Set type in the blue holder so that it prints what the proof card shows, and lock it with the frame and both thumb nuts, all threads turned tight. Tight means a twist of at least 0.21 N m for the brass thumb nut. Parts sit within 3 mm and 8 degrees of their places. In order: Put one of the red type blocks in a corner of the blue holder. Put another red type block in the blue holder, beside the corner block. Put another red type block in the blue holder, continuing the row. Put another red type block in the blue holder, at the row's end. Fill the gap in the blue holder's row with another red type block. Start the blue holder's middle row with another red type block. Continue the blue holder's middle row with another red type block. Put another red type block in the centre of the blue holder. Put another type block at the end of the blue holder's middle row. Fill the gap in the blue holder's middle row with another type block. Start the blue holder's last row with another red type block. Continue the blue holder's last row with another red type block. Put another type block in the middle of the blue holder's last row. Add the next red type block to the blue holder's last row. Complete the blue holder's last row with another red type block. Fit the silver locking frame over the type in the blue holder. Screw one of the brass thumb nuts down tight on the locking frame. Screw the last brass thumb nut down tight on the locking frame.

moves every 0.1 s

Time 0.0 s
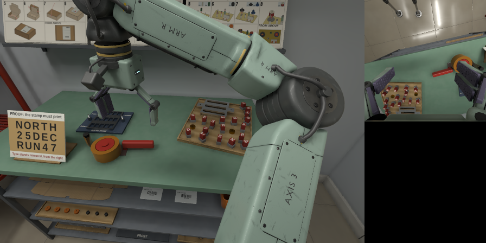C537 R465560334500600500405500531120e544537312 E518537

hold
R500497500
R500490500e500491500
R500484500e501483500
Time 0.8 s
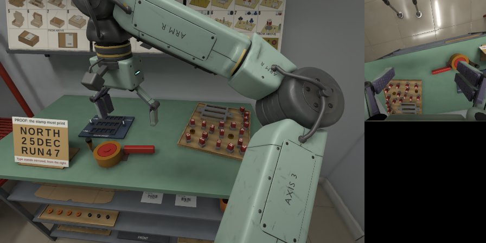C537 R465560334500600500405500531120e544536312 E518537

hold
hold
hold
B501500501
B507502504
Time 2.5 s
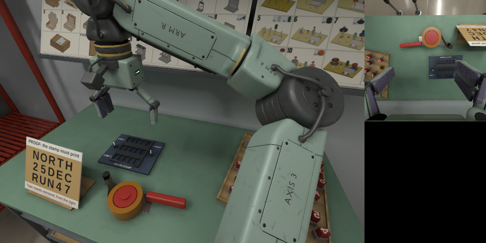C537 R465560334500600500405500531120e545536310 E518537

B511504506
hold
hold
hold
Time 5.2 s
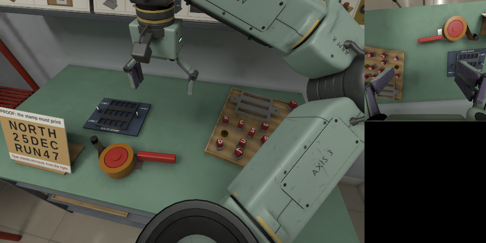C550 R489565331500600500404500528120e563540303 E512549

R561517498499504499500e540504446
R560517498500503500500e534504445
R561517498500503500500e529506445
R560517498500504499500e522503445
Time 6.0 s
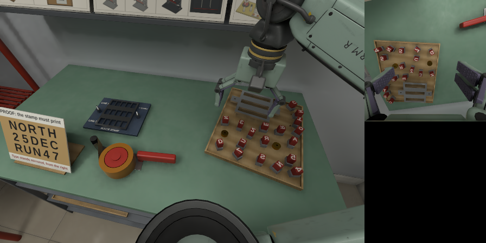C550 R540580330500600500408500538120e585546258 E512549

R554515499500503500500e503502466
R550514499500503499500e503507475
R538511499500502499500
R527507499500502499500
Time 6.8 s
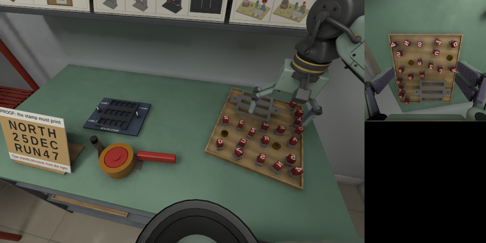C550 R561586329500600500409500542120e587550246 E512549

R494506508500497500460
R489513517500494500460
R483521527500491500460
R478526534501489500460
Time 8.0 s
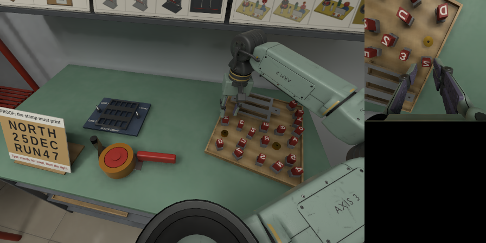C550 R541614361500600500400500506035e583562282 E512549

hold
hold
R499503500500502500500
R498506501500504500500
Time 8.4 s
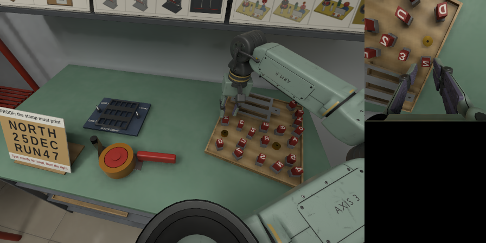C550 R540615361500600500400500508035e583562282 E512549

R498511501
R499514501
R500517500
R500516500
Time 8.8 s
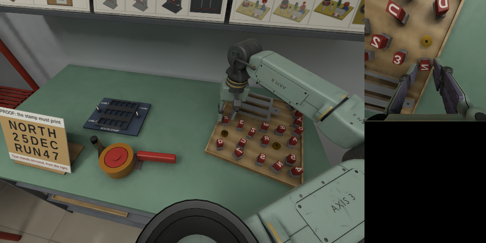C550 R540621362500600500400500509035e583565283 E512549

R500512500
R500508500
R500504500
hold
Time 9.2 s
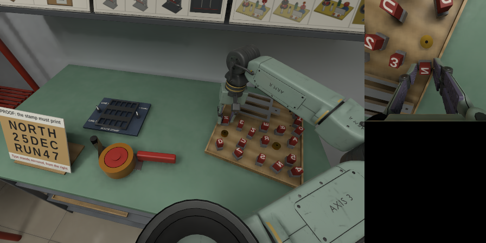C550 R540624362500600500400500509035e584567283 E512549

R500500500
hold
R500500500500500500482
hold
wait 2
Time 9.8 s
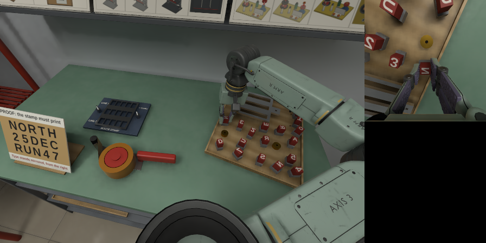C550 R540624362500600500400500509022e584567283 E512549

hold
hold
R500498500500500500494
R500490500
R500479500
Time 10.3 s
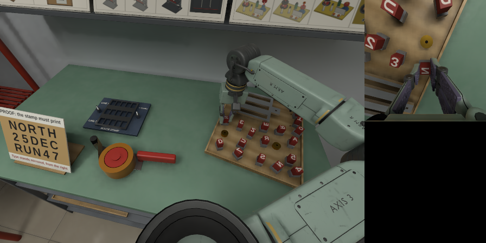C550 R540622362500600500400500509021e584566283 E512549

R496466501500502500500
R489461503500506500500
R469471508500516500500
R450487512500525500500
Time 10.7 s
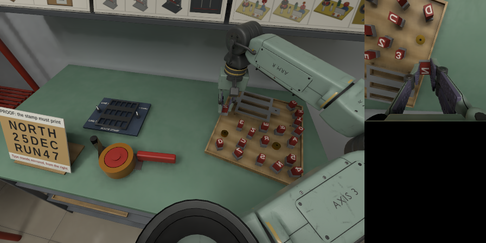C550 R534608363500600500402500520021e581558286 E512549

R438497515500530500500
R437501515500530500500
R438501516500531501500
R439501516500531501500
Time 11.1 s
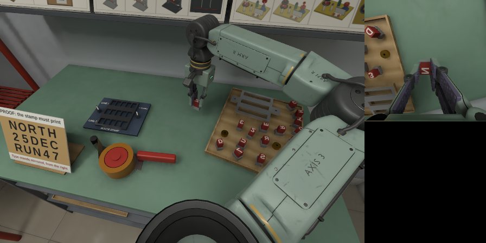C550 R508608369501600500420501560021e568553303 E512549

R438501515500531501500
R438502515501530500500
R438502515501531500500
R438501515501531500500
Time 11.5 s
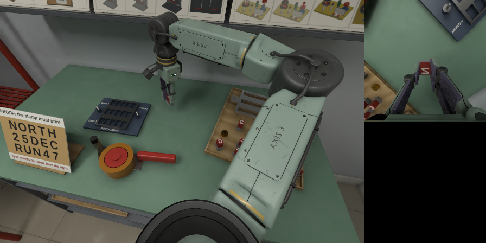C550 R482609376501600499454501589021e551549319 E512549

R438501515501531501500e450492527
R438501515501531501500
R443501514501528500500
R450502513501525500500
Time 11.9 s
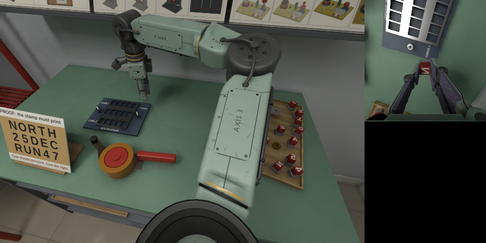C550 R456609382501600499496501600021e529547329 E512549

R461503510501520501500
R473503507501514501500
R486502504501508500500
hold
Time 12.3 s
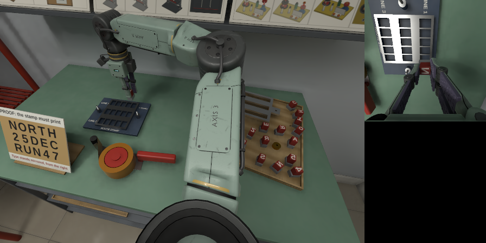C550 R443610385500600500518500598021e517548333 E512549

hold
hold
hold
hold
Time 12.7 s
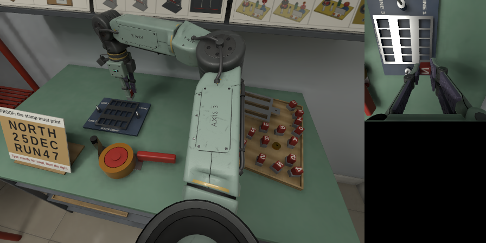C550 R443610385500600500518500598021e517548333 E512549

R501511499
R501521499
R501523499
R500518499
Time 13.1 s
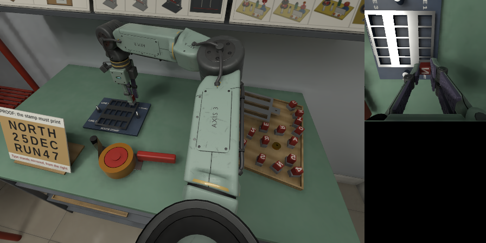C550 R444618385501600500518500598021e518551333 E512549

R500513500
R500510500
R500508500
R500507500
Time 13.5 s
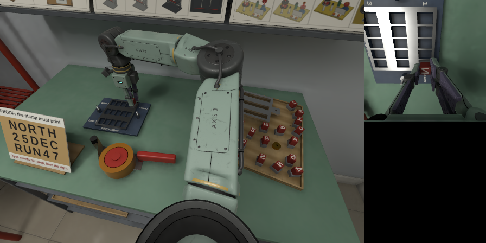C550 R444622385500600500518500598021e518553334 E512549

R500505500
hold
hold
R500500500500500500513
hold
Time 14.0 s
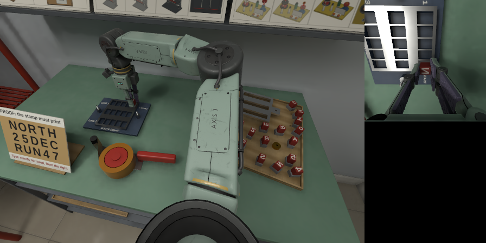C550 R444623385500600500518500598021e518554334 E512549

hold
hold
R500498500
R500489500
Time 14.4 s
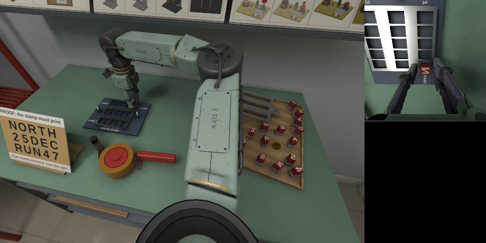C550 R444622385500600500518500598034e518553334 E512549

R502479499
R517474496500498500500
R534475493500495500500
R551484490500492500500
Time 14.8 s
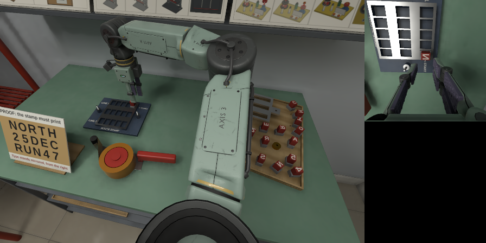C550 R451613383500600501515499599034e524548331 E512549

R561493486499490500500
R565499485499490500500e557507476
R568500485499490500500e557513473
R566500486499490500500e551510470
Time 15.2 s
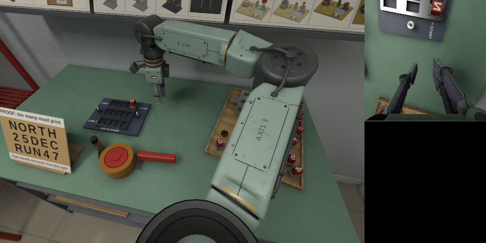C550 R477611377500600501501499600034e548549320 E512549

R565501485499490500500
R567501485499490499500
R565500486499490499500
R566500486499490500500
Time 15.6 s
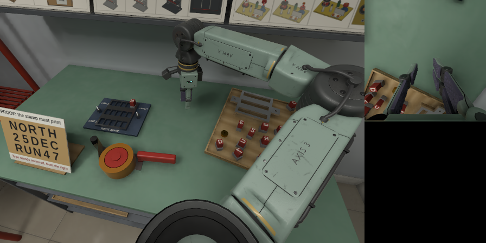C550 R505611371500600500486500599034e567552305 E512549

R567500485499490500500
R567500485500490499500
R564500486500490499500
R565501486499490500500e519501460
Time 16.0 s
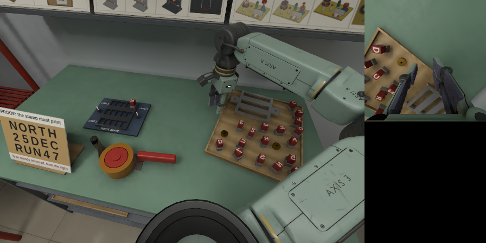C550 R533611365500600501471499596034e579555287 E512549

R566500486499491500500e515499462
R566500485500491499500
R564500485500490499500
R565500486500490499500
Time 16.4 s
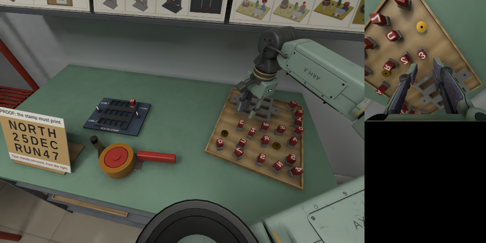C550 R561611359500600500458500591034e585556272 E512549

R566500486500490499500
R565500486500490499500
R566500485499490499500
R559501487500491500500
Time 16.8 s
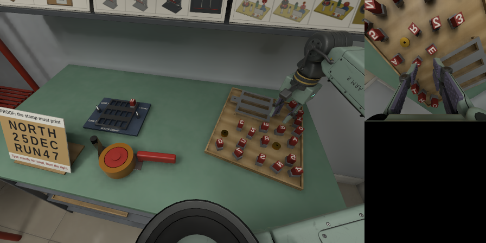C550 R589611353500600500445500584034e588559263 E512549

R553503488500492499500
R541507491500494499500
R527509495500496499500
R513507498500498499500
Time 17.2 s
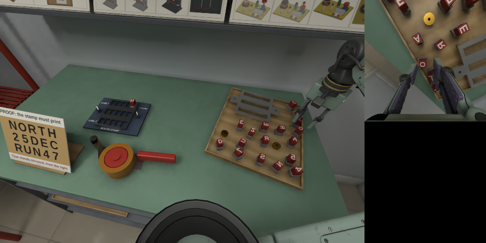C550 R606613349499600500438500578034e589562261 E512549

hold
hold
hold
R499508500500498500500
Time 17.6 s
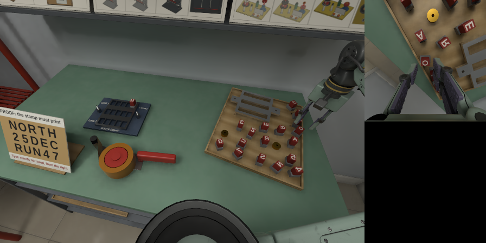C550 R608614348500600500437500578034e589562260 E512549

R499517500
R499521500500498500500
R500519500
R500514500500500500500
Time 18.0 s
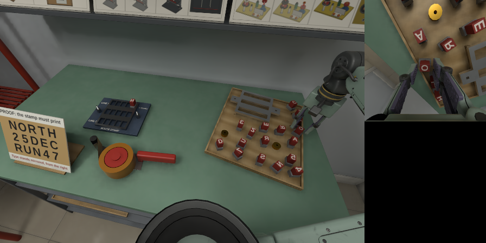C550 R607621348500600500435500576034e590566260 E512549

R500509500
hold
hold
hold
hold
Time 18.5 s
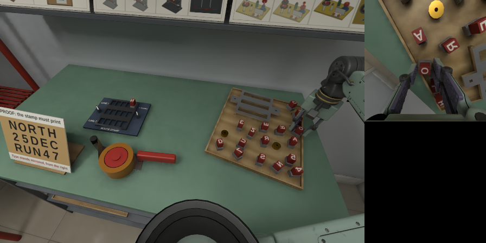C550 R607624348500600500435500576034e590567260 E512549

R500500500500500500483
hold
hold
hold
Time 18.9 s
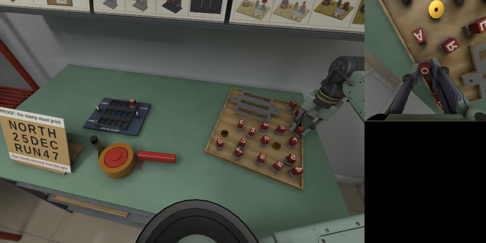C550 R607624348500600500435500576022e590567260 E512549

hold
hold
R500498500500500500494
R500489500
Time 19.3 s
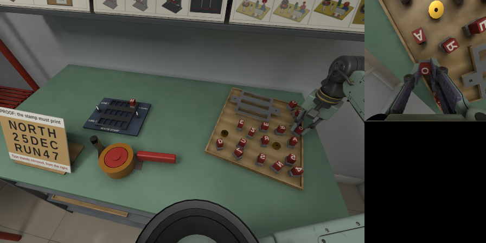C550 R607623348500600500435500576021e590567260 E512549

R499478500
R494466501500501500500
R486460503500502500500
R466471508500505500500
